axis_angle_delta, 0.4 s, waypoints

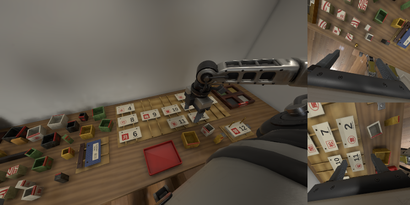R 296 -356 92, 0 0 -100, -97 22 0, 71. L 300 312 154, 0 0 -100, 0 -100 0, 110. Base. Head -31 45. Camera 110 -42 485, 60 -36 -71, -52 -86 0

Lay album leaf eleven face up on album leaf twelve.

right position: 3.3 3.9 -3.5; rotation: 0.65 -0.46 -0.61 0.5
left position: 0.0 0.0 0.0
base: 0.0 0.0 0.0
